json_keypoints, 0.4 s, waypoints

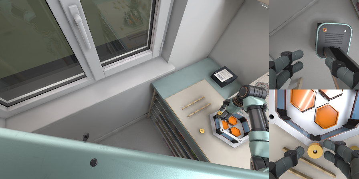R 466 -455 103, 0 0 -100, -95 31 0, 34, tips 0 -26 145, 12 24 146, -12 25 147. L 131 240 107, 0 0 -100, 0 -100 0, 38, tips 0 28 146, 12 -27 147, -12 -27 147. Base. Camera 119 9 826, 51 8 -86, 15 -99 0
{"right": {"points": [466.0, -455.3, 222.6, 491.3, -463.6, 102.6, 440.3, -447.1, 102.7], "thumb": [0.0, -26.2, 145.2], "index": [11.5, 24.1, 146.4], "middle": [-11.5, 24.9, 146.9]}, "left": {"points": [131.4, 239.6, 226.7, 131.3, 210.7, 106.6, 131.3, 269.0, 106.8], "thumb": [0.0, 28.4, 145.7], "index": [11.5, -27.0, 146.6], "middle": [-11.5, -27.0, 146.6]}, "base": [0.0, 0.0, 0.000]}

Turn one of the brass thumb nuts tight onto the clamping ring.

{"right": {"points": [466.4, -455.1, 223.7, 486.8, -462.3, 103.6, 445.2, -447.9, 103.7], "thumb": [0.0, -22.2, 145.2], "index": [11.5, 19.1, 146.4], "middle": [-11.5, 18.9, 146.9]}, "left": {"points": [131.4, 239.7, 226.6, 131.3, 210.7, 106.6, 131.3, 269.1, 106.7], "thumb": [0.0, 28.2, 145.6], "index": [11.5, -26.8, 147.0], "middle": [-11.5, -26.8, 147.0]}, "base": [0.0, -0.1, 0.000]}
